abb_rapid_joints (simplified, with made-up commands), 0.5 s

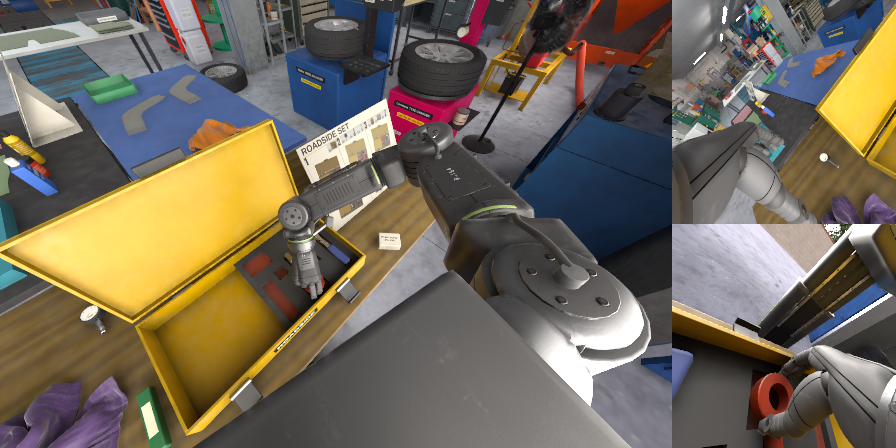R joints 78 37 -110 104 113 -70 -108, 338 -104 847, 1 6 -100, -96 27 1, 47, tips 14 6 105, 20 65 105, 5 66 104, -9 36 47, -18 35 43. L joints 46 114 -20 119 106 -70 20, 377 413 1222, 0 0 -100, -100 0 0, 81, tips 13 10 103, 18 -89 104, 3 -89 105, -11 -90 102, -24 -88 86. Torso joints 751. Base. Head -31 54. Camera 115 -37 1412, 50 -31 -81, -52 -85 0
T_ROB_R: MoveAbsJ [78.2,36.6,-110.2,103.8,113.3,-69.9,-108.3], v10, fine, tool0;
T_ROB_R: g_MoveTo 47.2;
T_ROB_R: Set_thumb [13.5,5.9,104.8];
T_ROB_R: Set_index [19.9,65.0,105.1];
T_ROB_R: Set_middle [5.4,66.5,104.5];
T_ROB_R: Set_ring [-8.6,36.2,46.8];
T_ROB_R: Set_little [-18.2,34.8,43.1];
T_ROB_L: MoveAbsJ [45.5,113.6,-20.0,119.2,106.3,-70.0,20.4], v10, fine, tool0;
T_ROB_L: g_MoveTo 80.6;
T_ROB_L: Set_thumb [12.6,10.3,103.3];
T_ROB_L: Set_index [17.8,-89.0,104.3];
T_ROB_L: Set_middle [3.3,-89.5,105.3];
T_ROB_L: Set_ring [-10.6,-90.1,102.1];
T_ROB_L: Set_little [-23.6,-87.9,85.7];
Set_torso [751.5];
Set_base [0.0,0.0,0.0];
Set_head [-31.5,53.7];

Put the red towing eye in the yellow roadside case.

T_ROB_R: MoveAbsJ [78.5,36.8,-110.7,104.2,112.7,-69.0,-108.2], v10, fine, tool0;
T_ROB_R: g_MoveTo 57.3;
T_ROB_R: Set_thumb [13.5,-0.4,103.7];
T_ROB_R: Set_index [19.8,70.3,105.3];
T_ROB_R: Set_middle [4.4,71.9,104.8];
T_ROB_R: Set_ring [-9.0,35.6,47.0];
T_ROB_R: Set_little [-17.6,34.0,42.9];
T_ROB_L: MoveAbsJ [45.4,113.5,-19.9,119.1,106.3,-70.0,20.4], v10, fine, tool0;
